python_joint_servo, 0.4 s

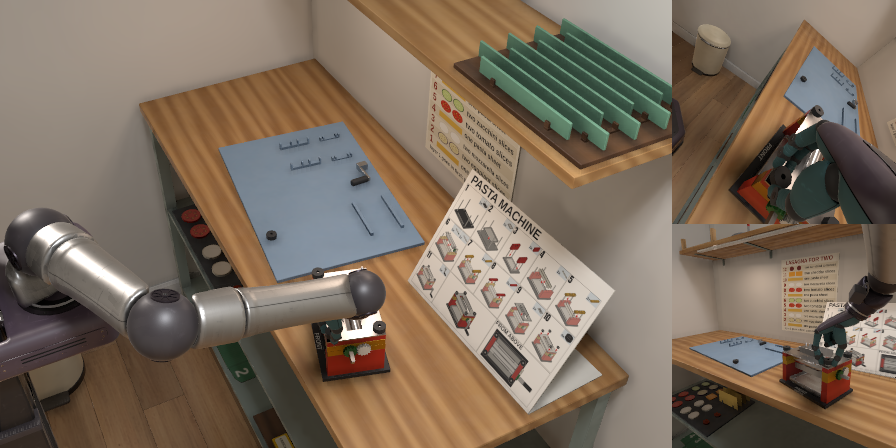R joints 70 81 69 77 143 -70 85, 506 -192 133, 0 0 -100, 8 100 0, 18, tips 16 30 124, 24 62 125, 7 64 125, -10 43 56, -22 42 51. Torso joints 842. Base. Camera 64 -1123 1290, 33 68 -65, 89 -45 -1
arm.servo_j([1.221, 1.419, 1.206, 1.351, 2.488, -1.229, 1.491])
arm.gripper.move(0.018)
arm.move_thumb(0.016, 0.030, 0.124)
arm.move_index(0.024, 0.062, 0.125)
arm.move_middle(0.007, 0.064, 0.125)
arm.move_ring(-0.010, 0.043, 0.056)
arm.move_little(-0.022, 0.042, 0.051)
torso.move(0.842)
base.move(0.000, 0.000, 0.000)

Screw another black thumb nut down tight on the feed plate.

arm.servo_j([1.137, 1.443, 1.214, 1.244, 2.461, -1.417, 1.290])
arm.gripper.move(0.033)
arm.move_thumb(0.016, 0.022, 0.124)
arm.move_index(0.024, 0.071, 0.126)
arm.move_middle(0.007, 0.072, 0.125)
arm.move_ring(-0.010, 0.041, 0.058)
arm.move_little(-0.022, 0.041, 0.053)
